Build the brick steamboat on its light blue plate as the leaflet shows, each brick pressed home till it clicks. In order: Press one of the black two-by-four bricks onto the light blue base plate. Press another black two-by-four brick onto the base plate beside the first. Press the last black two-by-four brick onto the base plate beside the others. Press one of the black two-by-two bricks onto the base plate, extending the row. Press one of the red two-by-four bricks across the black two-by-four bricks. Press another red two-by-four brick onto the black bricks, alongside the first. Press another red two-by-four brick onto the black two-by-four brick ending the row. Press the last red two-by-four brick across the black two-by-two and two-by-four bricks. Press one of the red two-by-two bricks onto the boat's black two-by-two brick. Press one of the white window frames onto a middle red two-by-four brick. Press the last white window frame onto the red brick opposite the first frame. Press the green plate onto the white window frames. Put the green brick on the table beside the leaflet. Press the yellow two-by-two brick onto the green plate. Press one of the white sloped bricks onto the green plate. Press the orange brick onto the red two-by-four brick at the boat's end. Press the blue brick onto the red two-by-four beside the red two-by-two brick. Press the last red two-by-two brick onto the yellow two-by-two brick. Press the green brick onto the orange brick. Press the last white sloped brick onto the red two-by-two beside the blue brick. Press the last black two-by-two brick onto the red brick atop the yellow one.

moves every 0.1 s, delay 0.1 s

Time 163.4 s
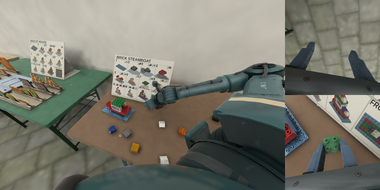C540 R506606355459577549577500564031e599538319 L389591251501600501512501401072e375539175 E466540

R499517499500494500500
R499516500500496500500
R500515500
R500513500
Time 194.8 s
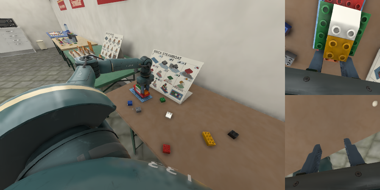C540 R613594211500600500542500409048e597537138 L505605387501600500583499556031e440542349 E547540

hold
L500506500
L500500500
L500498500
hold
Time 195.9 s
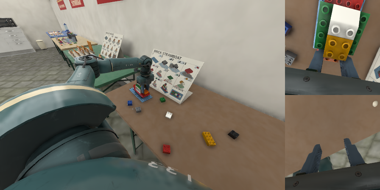C540 R613594211500600500542500409048e597537137 L505604387501600500583499556031e439542349 E547540

hold
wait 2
L499501501
L499502501
L499504501
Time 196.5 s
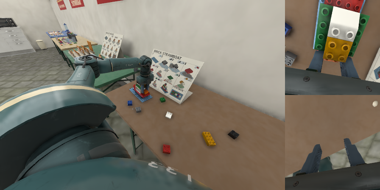C540 R613594211500600500542500409048e597537137 L505604387501600500583499556031e439542349 E547540

L499508500
L500511500
L500512500
hold
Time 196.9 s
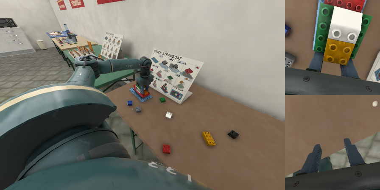C540 R613594211500600500542500409048e597537137 L505606388501600500583499556031e439542349 E547540

hold
L499505500
L499501500499500501510
L500500500
L500500500500500500500
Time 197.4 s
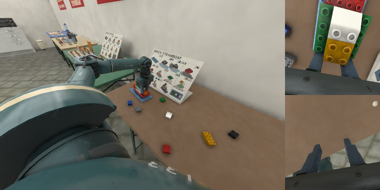C540 R613594210500600500542500409048e597537137 L504606387500600500583500556036e439542349 E547540

hold
hold
hold
L500488500
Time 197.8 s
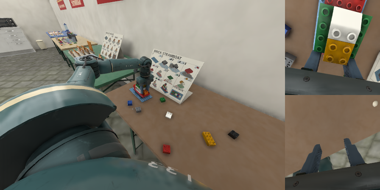C540 R613594211500600500542500409048e597537137 L505606387501600500583499556041e439542349 E547540

L500474500500500500512
L500458499
L498450498500498500500
L488460491500489500500
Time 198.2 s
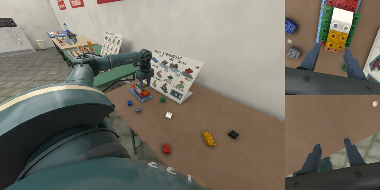C540 R613594210500600500542500409048e597537137 L504593387501600500582499557053e439540348 E547540

L477478485500479500500
L473498483500471501500
L475512483499466501500
L476519483499464500500
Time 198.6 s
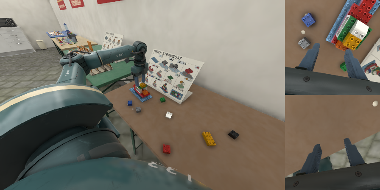C540 R613594211500600500542500409048e597537137 L495586381500600501559499581053e430537345 E547540

L476519484500463500500
L476519484500464500500
L477522484500466500500
L477531484500475500500
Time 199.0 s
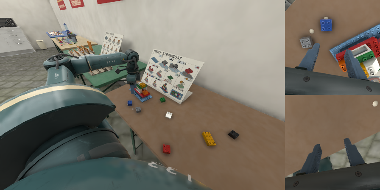C540 R613594211500600500542500409048e597537137 L485594374501600500509500600053e419538339 E547540

L478539486500485501500
L485537490
L494528496500498500500
L499514499
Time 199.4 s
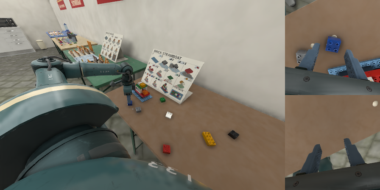C540 R613594210500600500542500409048e597537137 L477609369500600500490500599053e413538333 E547540

hold
L500500500
hold
L500501501
L502506502500501500500
L503511502
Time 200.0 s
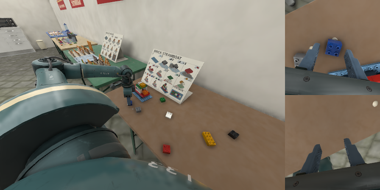C540 R613594211500600500542500409048e597537137 L477611369500600500489500599053e413538333 E547540

L502513502
L501512501
L500508500
hold
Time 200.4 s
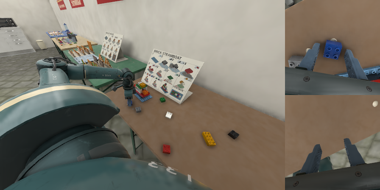C540 R613594211500600500542500409048e597537137 L478616370500600500490500599053e414539335 E547540

hold
L500499500500500500468
hold
hold
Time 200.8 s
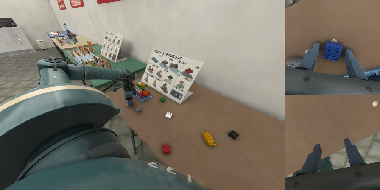C540 R613594211500600500542500409048e597537137 L478617370500600500490500599051e414539335 E547540

hold
hold
hold
hold
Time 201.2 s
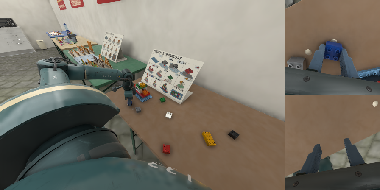C540 R613594211500600500542500409048e597537137 L478617370500600500490500599031e414539335 E547540

hold
L500487500
L500472500
L500456500
L501446500500499500500
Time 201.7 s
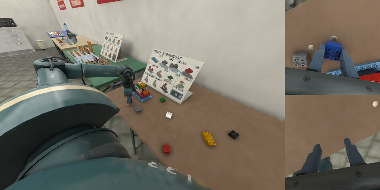C540 R613594211500600500542500409048e597537137 L478609370500600500490500599031e413538334 E547540

L502443504500492500500
L502449508499484500500
L503465513499474500500
L504482517500466500500
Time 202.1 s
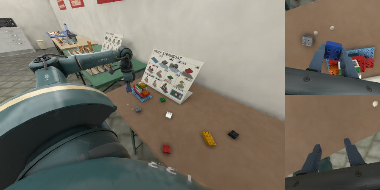C540 R613594211500600500542500409048e597537137 L479586372500600500474500597031e413537334 E547540

L505494519500462500500
L506498520500462500500
L505500521500462501500e513500510
Re500498500 L505501521501462501500e514498510
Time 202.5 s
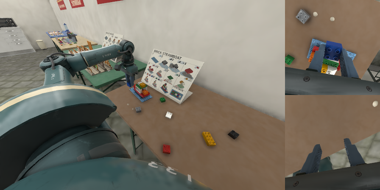C540 R613594211500600500542500409048e597537137 L481583380501600499427501568031e418537338 E547540

L506502521501462500500e513499509
L506501521501461500500e514500509
Re500500500 L506501520500462500500e515499509
L506501521500462500500
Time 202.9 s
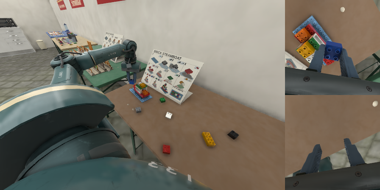C540 R613595211500600500542500409048e597537137 L483584389500600499401500517031e424538342 E547540

L506500521500462500500
L506501522501463500500
L509502528501466500500
L513506533500471500500
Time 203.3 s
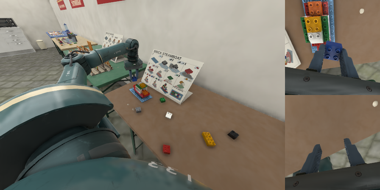C540 R613594211500600500542500409048e597537137 L486585399500600500407500463031e431538345 E547540

L513525525500483500500
L509544512
L504544504
L501532501
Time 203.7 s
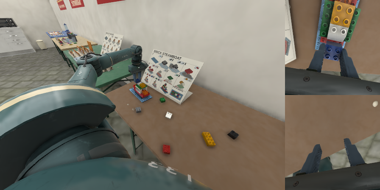C540 R613594210500600500542500409048e597537137 L491597408500600499417500444031e442541349 E547540

L500517500500500500500
L500505499
hold
hold
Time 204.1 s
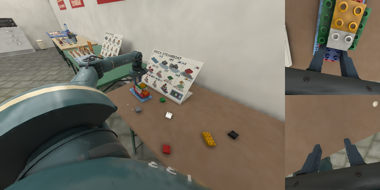C540 R613594211500600500542500409048e597537137 L491603408501600500417500444031e443543349 E547540

L501501498
L502503496
L502503496
L501503498e499497500
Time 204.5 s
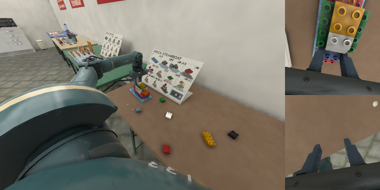C540 R613594211500600500542500409048e597537137 L492604406500600500417500444031e442543349 E547540

L500503500
L500504500
L500508500
L500512500
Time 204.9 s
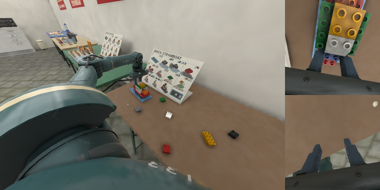C540 R613594211500600500542500409048e597537137 L492605407501600500417500444031e442542350 E547540

L500512500
hold
hold
L500505500
L500501500500500500510
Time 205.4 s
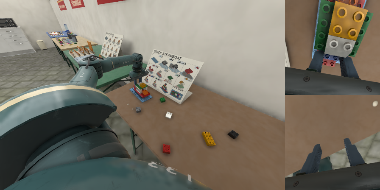C540 R613594211500600500542500409048e597537137 L492606407501600500417501444031e442543350 E547540

L500500500
hold
hold
hold
hold
